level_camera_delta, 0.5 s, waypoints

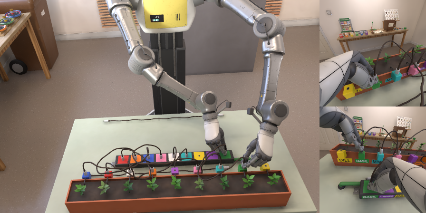R 224 940 784, 43 88 -19, -33 -4 -94, 0, tips 17 39 136, 17 61 137, 7 48 68, -12 47 60. L 275 872 662, -52 86 -4, -1 4 100, 0, tips 17 -39 134, 17 -61 137, 7 -49 67, -11 -47 60. Base. Camera 995, -4 65 76, 100 6 0

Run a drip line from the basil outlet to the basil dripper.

R500510500500500500500t505540481i508460480m500501499r500500500 L500514502501500500500t509467484i508538481m500500500r500500500 B500500500
